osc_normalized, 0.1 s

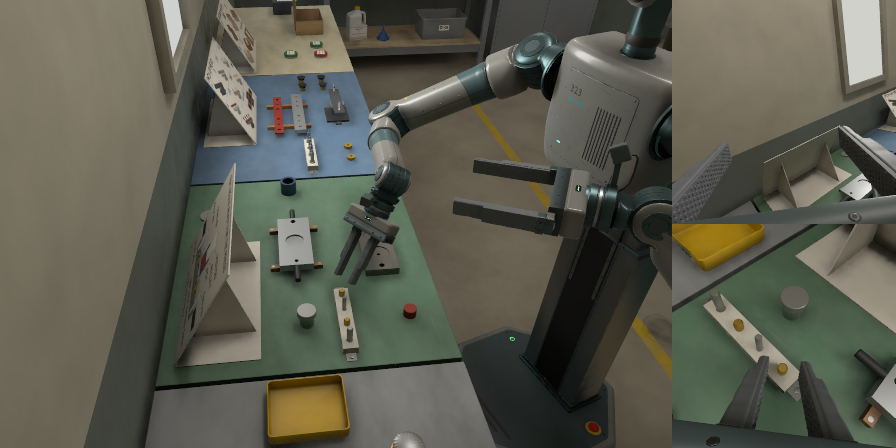R 650 -127 928, 55 22 -80, 36 -93 0, 36. L 585 186 1363, 66 -74 -7, -75 -66 -5, 128. Base. Camera 1071 744 1829, -33 -72 -61, -91 41 0

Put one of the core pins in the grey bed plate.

[0.000, 0.000, 0.000, 0.000, 0.000, 0.000, 0.44, 0.000, 0.000, 0.000, 0.000, 0.000, 0.000, -1.00, 0.000, 0.000, 0.000]
